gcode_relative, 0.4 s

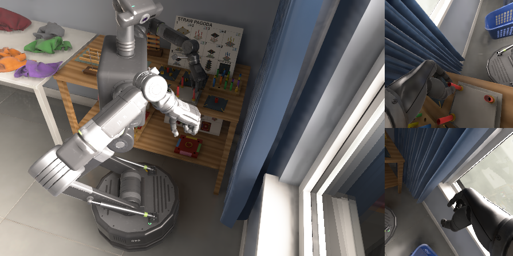R 206 -336 1129, 0 0 -100, 100 9 0, 23, tips 15 20 125, 15 73 125, 7 44 74, -10 40 66, -22 39 59. L 338 244 852, 0 0 -100, -39 92 0, 2, tips 15 -33 124, 16 -56 126, 6 -45 65, -10 -42 58, -22 -41 52. Base. Camera 105 -950 1757, 14 70 -70, 99 -12 8

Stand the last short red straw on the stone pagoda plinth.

T2 G91 G1 X-0.1 Y-0.5 Z-5.5 A0.0 B0.0 C0.0 S3.3
T2 M100 (thumb) -1.0 10.2 2.3
T2 M100 (index) -1.7 -9.0 3.5
